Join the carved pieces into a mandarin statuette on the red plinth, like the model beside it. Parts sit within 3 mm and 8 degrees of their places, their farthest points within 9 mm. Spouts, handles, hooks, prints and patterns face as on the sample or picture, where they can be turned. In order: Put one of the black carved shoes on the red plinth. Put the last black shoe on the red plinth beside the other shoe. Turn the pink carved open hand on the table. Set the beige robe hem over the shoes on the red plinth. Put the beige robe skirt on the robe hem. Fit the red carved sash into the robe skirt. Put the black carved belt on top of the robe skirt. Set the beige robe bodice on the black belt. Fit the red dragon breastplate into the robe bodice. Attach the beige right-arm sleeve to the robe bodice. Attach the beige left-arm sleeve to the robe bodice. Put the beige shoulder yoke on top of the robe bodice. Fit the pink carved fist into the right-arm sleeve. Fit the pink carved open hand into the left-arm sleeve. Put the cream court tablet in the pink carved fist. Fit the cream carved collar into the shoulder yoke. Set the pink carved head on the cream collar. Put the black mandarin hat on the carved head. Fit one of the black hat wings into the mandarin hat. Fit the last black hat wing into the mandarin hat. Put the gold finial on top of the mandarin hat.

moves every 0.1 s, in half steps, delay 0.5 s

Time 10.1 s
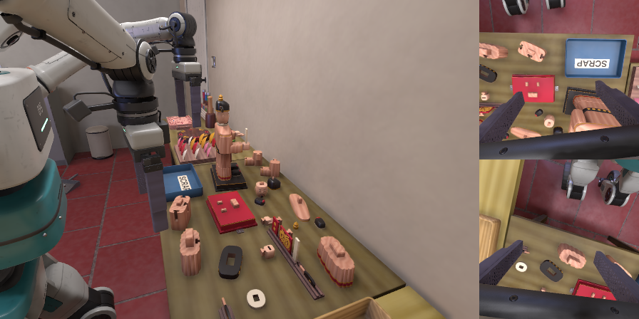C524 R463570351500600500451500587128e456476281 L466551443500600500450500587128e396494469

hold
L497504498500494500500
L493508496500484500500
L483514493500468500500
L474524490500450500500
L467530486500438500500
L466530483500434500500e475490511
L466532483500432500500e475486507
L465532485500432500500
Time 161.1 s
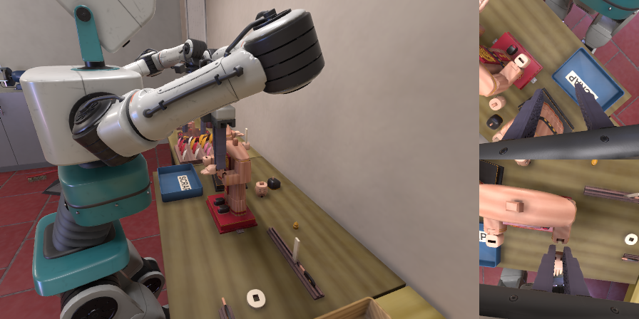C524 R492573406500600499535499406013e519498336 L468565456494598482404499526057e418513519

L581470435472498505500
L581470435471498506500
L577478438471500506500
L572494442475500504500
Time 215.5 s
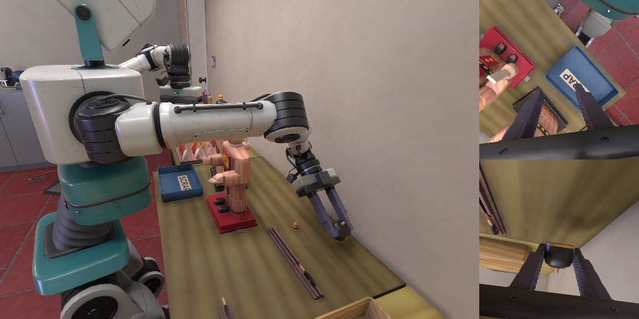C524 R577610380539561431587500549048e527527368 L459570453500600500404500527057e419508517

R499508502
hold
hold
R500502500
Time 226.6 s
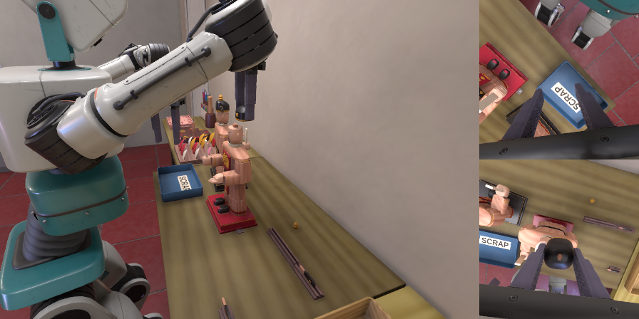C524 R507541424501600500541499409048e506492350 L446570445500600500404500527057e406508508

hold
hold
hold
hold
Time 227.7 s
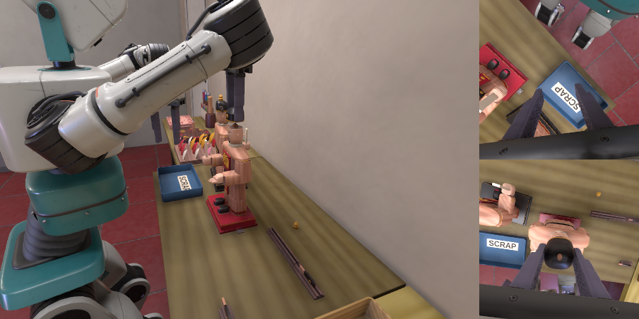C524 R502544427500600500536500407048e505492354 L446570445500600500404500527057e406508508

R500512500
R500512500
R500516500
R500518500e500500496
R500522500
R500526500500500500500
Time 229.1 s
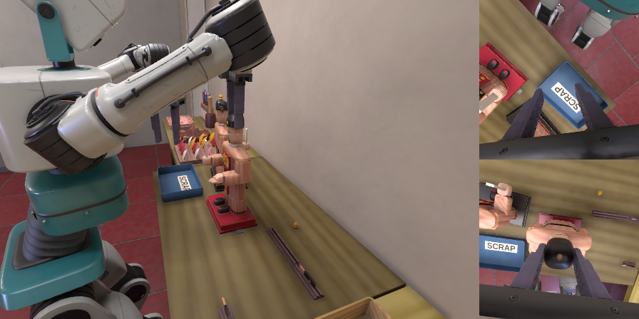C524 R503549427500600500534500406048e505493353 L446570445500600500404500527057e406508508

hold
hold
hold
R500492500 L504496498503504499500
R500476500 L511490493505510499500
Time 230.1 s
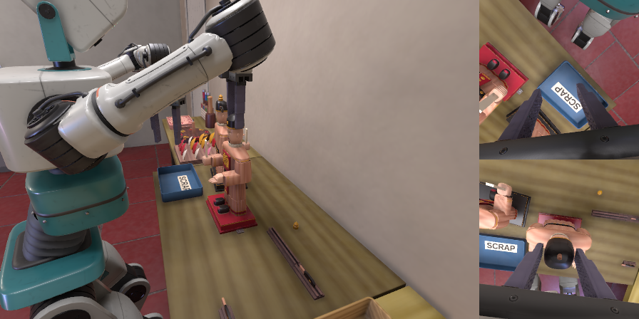C524 R503548427500600500534500406057e505493353 L447570445501600501404500528063e407508508

R539518423500474500500e513514425 L585444452527554472500
R541548420500474500500e523536419 L593446458523552472500
R543558421498472499500 L599452467519546474500
R544560424498470499500 L601460477516540477500
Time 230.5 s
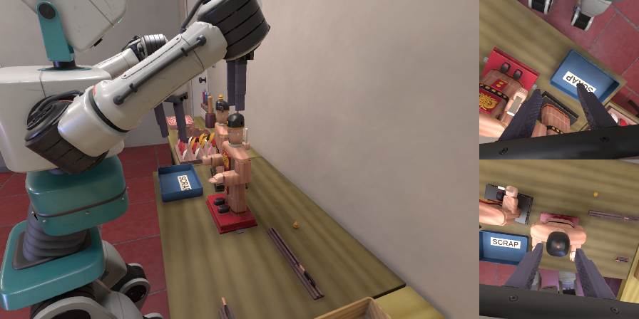C524 R503534426500600500536500407057e502488354 L455563439509598515413500550063e418500497

R543562425498468499500 L599470487510532478500
R541566431500468500500 L581486495504524484500
R539568439500466500500 L549506498503514490500
R536570445498464499500 L522516498501506494500
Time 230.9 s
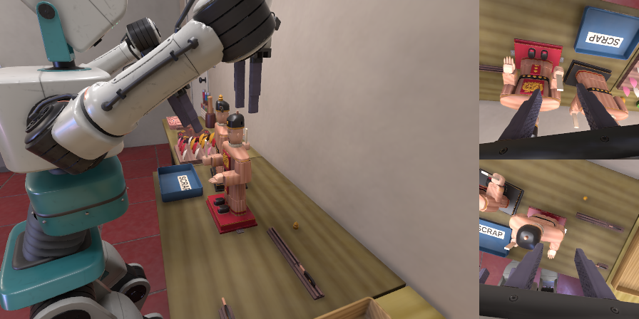C524 R511536410500600501552500415057e504490338 L474551428536590526441500581063e425492482

R533570450498464499500 L507510499
R532570456500464500500e493534459
R533570459500464500500
R532570461498464499500
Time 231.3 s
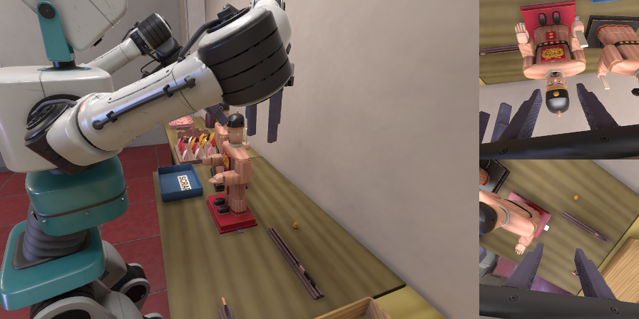C524 R520550394500600500571500429057e507501322 L494544425555581522462500593063e428492479

R532572461498464499500
R532572461500464500500
R531572458500464500500
R532570461500464500500
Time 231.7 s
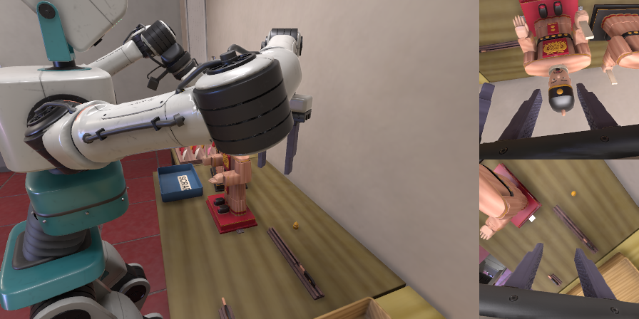C524 R528565383500600500587500451057e506511312 L497546425557579521465500594063e428494479

R532570461500464500500
R530570460501462498500
R530570460501462498500
R532570461498464499500
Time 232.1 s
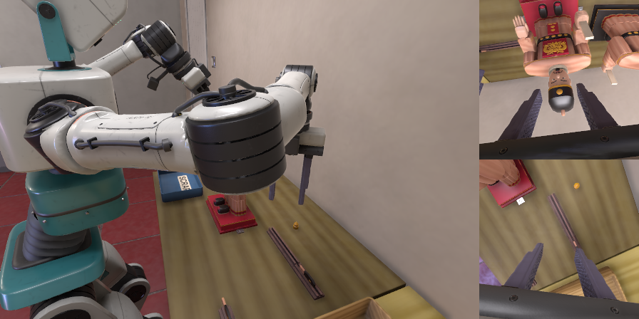C524 R535581374500600500597500477057e505518305 L497546425557579521465500594063e428494479

R531570462498466499500
R526558466500470500500
R518540476501478498500
R510522487501488498500
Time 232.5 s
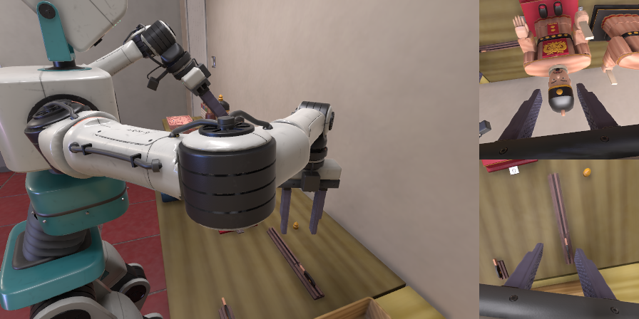C524 R541597365500600500600500505057e503524300 L497546425557579521465500594063e428494479

R503508495
hold
R502500501
hold
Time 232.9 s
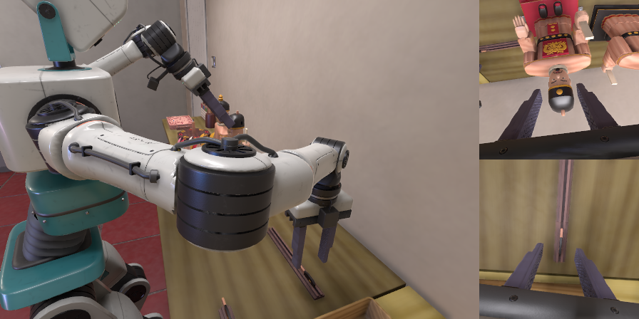C524 R548611357500600500595500530057e502528299 L497546425557579521465500594063e428494479

R500500500500500500464
hold
hold
hold
hold
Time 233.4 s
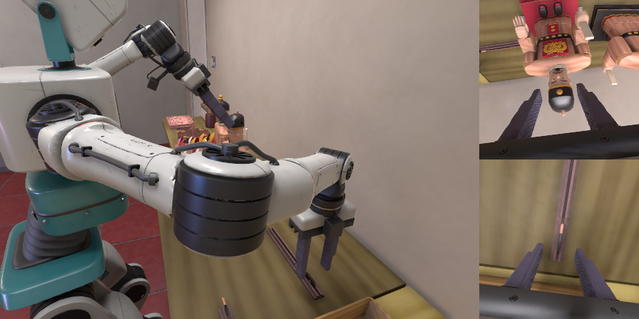C524 R549614355500600500594500535057e502529299 L497546425557579521465500594063e428494479

hold
R499504502 L503504502
R499512502499502502500 L510514503
R499522502 L517522507501500503500
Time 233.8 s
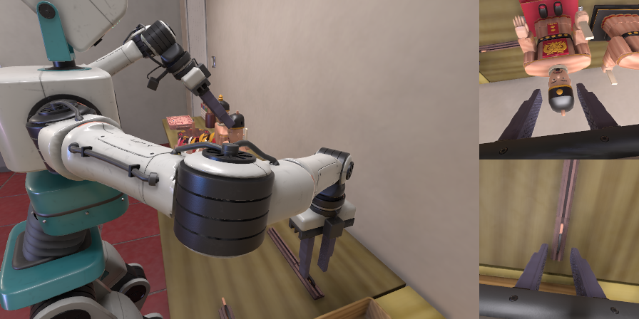C524 R549614355500600500594500535029e502529299 L497546425557579521465500594063e428494479

R499532502499502502500 L520528509
R497534501 L520528509
R499528502499500502500 L518524508
R500516500 L513516505
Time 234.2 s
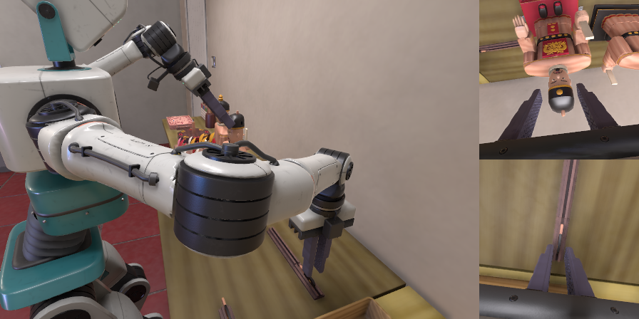C524 R549615355500600500594500535021e502529299 L498547425557579521465500594063e429494479

R502506501
hold
hold
hold
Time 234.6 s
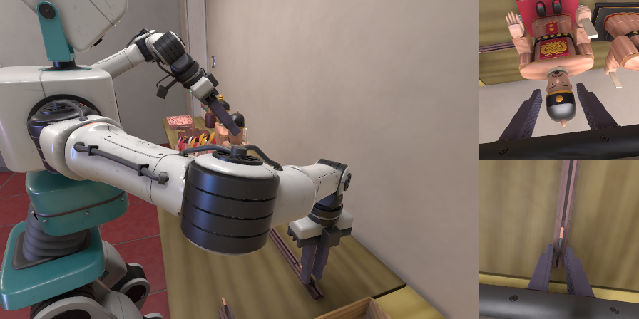C524 R549621355499600499594501533021e503531301 L502553427556580522465499594063e430497480

R500500500500500500479 L500500500500502500460
L500500500500502500460
L500500500500500500460
hold
L500500500500500500460
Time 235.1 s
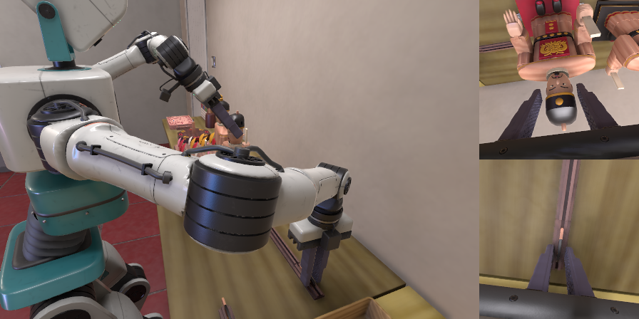C524 R549623355498600499594502534021e504531302 L503554427556580522465499594063e431498480

R500500500 L500500500500500500490
L502504501500500500490
L502508501500500500490
R500492500 L503512502
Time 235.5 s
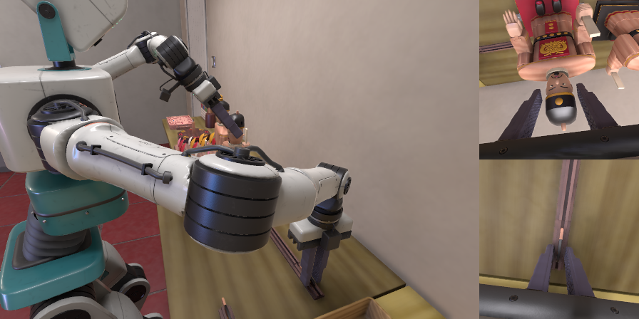C524 R549623355498600499594502534020e504531302 L503554427557580521466500594055e431498480

R500478500
R497458510500508500500
R492442526500524500500
R486434545500542500500e506476513
R478432563500558500500e514472524
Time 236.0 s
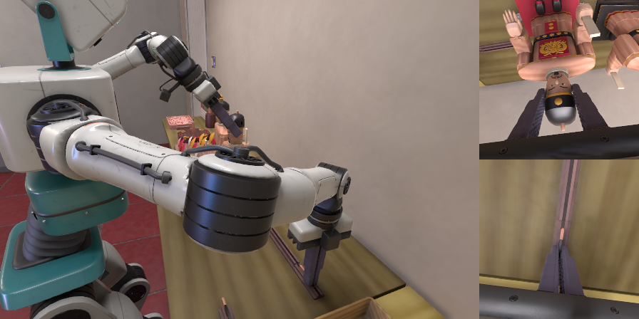C524 R549623355499600499594502534004e504531302 L503554427557579521465500594047e431498480

R474432575500568500500e518476533
R474434577500570500500e520472541
R475434576500570500500
R474432575502572501500
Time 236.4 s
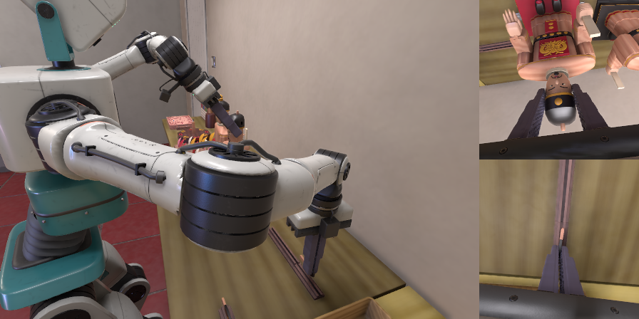C524 R548614358499600499597501526004e503530301 L503554427557579521465500594047e431498480

R473432576502572501500
R473432576502572501500
R473432576500572500500
R475432576500570500500
